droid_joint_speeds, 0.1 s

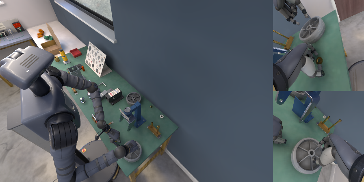R joints -25 13 9 115 29 -58 -24, 359 -273 100, 0 0 -100, 95 30 0, 28, tips 15 17 125, 15 76 126, 6 44 74, -10 41 66, -22 39 60. L joints 42 7 -117 85 -2 -45 73, 281 -114 4, 0 0 -100, -58 81 0, 22, tips 16 -21 106, 16 -73 108, 6 -44 75, -10 -40 66, -21 -39 59. Torso joints 903. Base. Camera 235 -603 1178, 32 57 -76, 86 -50 -2

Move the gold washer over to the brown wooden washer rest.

[0.00, 0.00, 0.00, 0.00, 0.00, 0.00, 0.00, 0.71, 0.000, 0.000, 0.000, 0.000, 0.000, 0.000, 0.000, 0.000, 0.000, 0.000, 0.000, 0.000, 0.000, 0.000, 0.000, -0.04, -0.03, 0.01, -0.10, -0.03, 0.05, 0.00, 0.77, 0.000, 0.000, 0.000, 0.000, 0.000, 0.000, 0.000, 0.000, 0.000, 0.000, 0.000, 0.000, 0.000, 0.000, 0.000, 0.000, 0.000, 0.000, 0.00]
